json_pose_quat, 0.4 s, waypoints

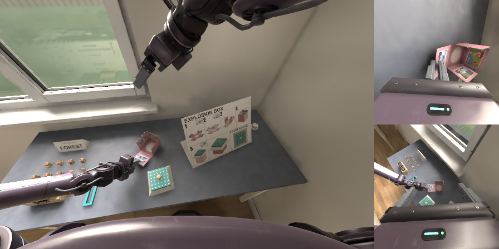R 457 95 529, 28 62 -73, 91 -41 0, 110. L 414 280 28, 59 -25 -77, 71 -30 64, 8. Base. Head 0 50. Camera 131 3 696, 64 0 -77, 0 -100 0
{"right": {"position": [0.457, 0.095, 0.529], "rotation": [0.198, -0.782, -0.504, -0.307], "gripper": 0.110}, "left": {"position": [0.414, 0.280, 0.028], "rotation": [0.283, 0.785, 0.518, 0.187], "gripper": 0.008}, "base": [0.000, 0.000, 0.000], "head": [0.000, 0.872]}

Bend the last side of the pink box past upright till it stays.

{"right": {"position": [0.458, 0.095, 0.528]}, "left": {"position": [0.430, 0.273, 0.055], "rotation": [0.176, 0.818, 0.536, 0.111], "gripper": 0.006}}
